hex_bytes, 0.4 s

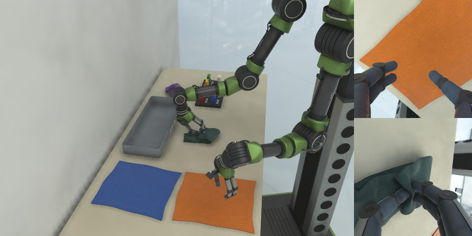R 89 1036 1427, 71 69 -11, 69 -72 -11, 0, tips 0 -13 145, 12 5 147, -12 5 147. L 144 963 936, 0 100 0, -51 0 86, 52, tips 0 35 145, 12 -34 147, -12 -34 147. Base. Camera 1080, -2 55 83, 100 4 0

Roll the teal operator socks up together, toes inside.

7FC7CB7FB800800800D7880070E843800928833800920832800800800800800800972800800800800800800800800800800800800
